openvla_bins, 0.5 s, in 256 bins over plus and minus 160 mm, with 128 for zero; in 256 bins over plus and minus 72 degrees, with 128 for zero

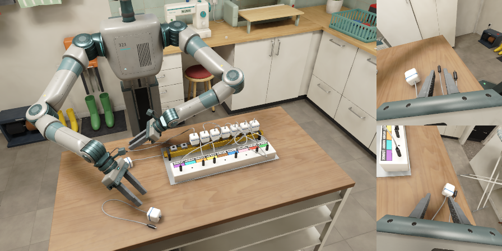R -189 285 1086, 63 73 28, -13 45 -88, 57. L -282 97 1362, -79 52 32, -8 -61 79, 28. Base. Camera 949, -5 -79 -62

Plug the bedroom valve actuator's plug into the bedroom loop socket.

132 143 111 141 149 128 114 128 128 128 128 128 128 56 128 128 128
